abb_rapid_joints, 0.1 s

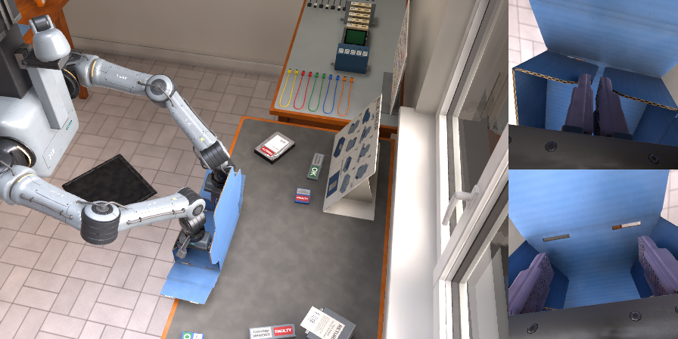R joints 86 20 -112 73 -67 3 58, 555 -150 797, 1 0 -100, -100 7 -1, 93. L joints 89 -2 -123 47 -71 29 48, 571 71 824, -17 1 -99, 98 -6 -17, 9. Torso joints 384. Base. Camera 910 -1065 2310, -11 66 -74, 99 17 0
T_ROB_R: MoveAbsJ [86.2,20.2,-111.8,73.0,-66.7,2.9,58.2], vmax, fine, tool0;
T_ROB_R: g_MoveTo 93.4;
T_ROB_L: MoveAbsJ [89.3,-2.4,-123.5,46.5,-71.0,28.9,47.6], vmax, fine, tool0;
T_ROB_L: g_MoveTo 8.8;
Set_torso [384.0];
Set_base [0.0,0.0,0.0];

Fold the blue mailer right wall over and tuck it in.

T_ROB_R: MoveAbsJ [86.9,24.0,-111.8,75.6,-66.8,2.6,56.8], vmax, fine, tool0;
T_ROB_R: g_MoveTo 93.7;
T_ROB_L: MoveAbsJ [88.6,-2.1,-123.4,47.0,-70.3,28.0,48.0], vmax, fine, tool0;
T_ROB_L: g_MoveTo 12.8;
